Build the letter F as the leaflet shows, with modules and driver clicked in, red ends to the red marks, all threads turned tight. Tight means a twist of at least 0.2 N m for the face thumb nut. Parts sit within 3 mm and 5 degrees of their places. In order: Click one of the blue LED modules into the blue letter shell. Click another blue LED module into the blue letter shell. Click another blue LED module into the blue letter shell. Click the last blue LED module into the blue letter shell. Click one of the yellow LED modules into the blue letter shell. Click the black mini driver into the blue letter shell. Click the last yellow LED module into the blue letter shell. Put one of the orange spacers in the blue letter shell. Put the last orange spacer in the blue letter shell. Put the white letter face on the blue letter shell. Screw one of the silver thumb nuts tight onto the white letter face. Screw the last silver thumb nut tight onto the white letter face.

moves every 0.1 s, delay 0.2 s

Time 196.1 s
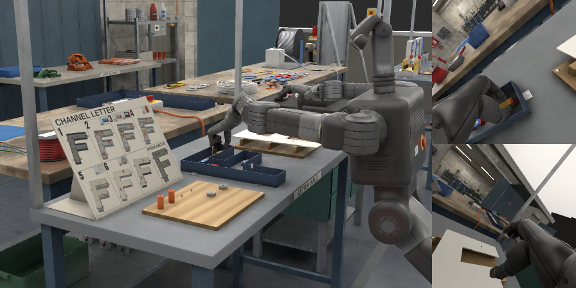C515 R573600789458577548449436558086t515496624i521598625m504597625r488598622l472598606e682585774 L505637750500600500589500454002t515466624i516442625m506455563r490458556l478458551e537584659

L501500498500501500500
L500500498500498500500
hold
hold
L500496499
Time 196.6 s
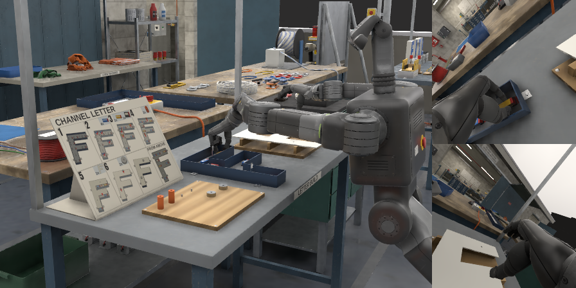C515 R573600789457577548449436558086t515496624i521598625m504597625r488598622l472598606e682585774 L506638750500600500589500455002t515466624i516442625m506455563r490458556l478458551e538585659

L500493499
L500492499
hold
L500497498
hold
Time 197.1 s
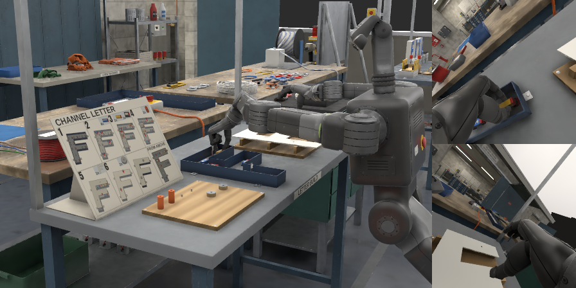C515 R573600790458577548449436558086t515496624i521598625m504597625r488598622l472598606e682585774 L505636750500600500589500455002t515466624i516442625m506455563r490458556l478458551e538584659

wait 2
L501500499
L502501499
L502502499500499501500
L501501498
L500500498501497500500
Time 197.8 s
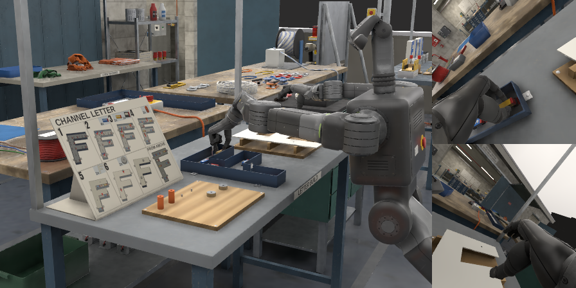C515 R573600790457577548449436558086t515496624i521598625m504597625r488598622l472598606e682585774 L506637750499600500590501456002t515466624i516442625m506455563r490458556l478458551e538584659

L499499498501496500500
L500500500500499500500
L501500500500504500500
L502499499500506500500
L502499498500506500500
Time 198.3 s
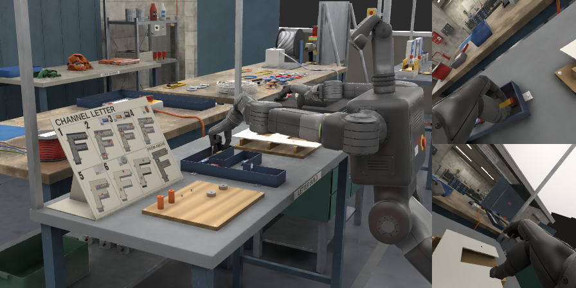C515 R573600790457577548449436558086t515496624i521598625m504597625r488598622l472598606e682585774 L505637750499600500590501457002t515466624i516442625m506455563r490458556l478458551e539585660

L501499497500499500500
L500499497500493500500
L500499498500498500500
L499499499500505500500e498498498
L499499500500501500500e503497501
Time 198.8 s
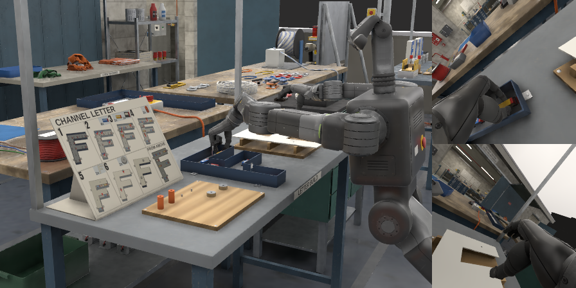C515 R573600790457577548449436558086t515496624i521598625m504597625r488598622l472598606e683585774 L506637750499600500590501457002t515466624i516442625m506455563r490458556l478458551e538585659

L500499501501494500500
L503499500501498500500
L503500498500506500500
L502500498500505500500
L500500498500499500500
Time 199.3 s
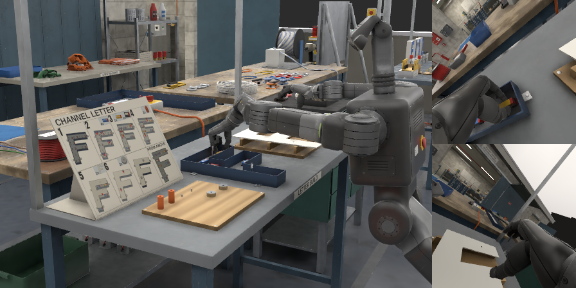C515 R573600790457577548449436558086t515496624i521598625m504597625r488598622l472598606e682585774 L506638750499600500589501455002t515465624i516442625m506455563r490458556l478458551e538584659

L500500499500497500500
hold
hold
hold
L500503498t504476491i505525489m500500501r500500501l501500501
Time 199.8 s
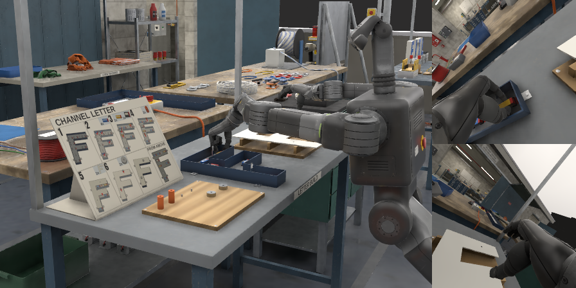C515 R573600789457577548449436558086t515496624i521598625m504597625r488598622l472598606e682585774 L506638750499600500590501456002t515466624i516442625m506455563r490458556l478458551e538585659

L500507499t506462481i508537478
L501511499t507458477i509540474
L501516499t507458476r500499499
L500519499i509540474m500500499e503514502
L500521499l500500499e503516502
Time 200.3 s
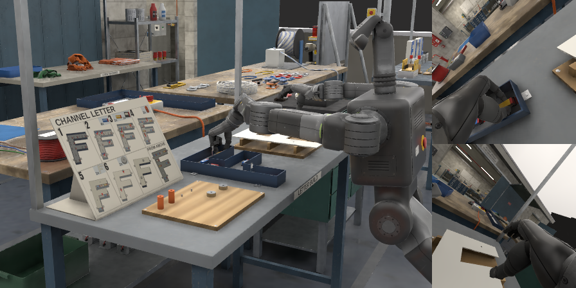C515 R573600789457576548450435557086t515496624i521598625m504597625r488598622l472598606e682585774 L506638750498600501590502456001t514465624i516443625m507455564r490457557l478458552e538585660

L500522499e502515501
L499520499
L499514499
L499507499
L499500499
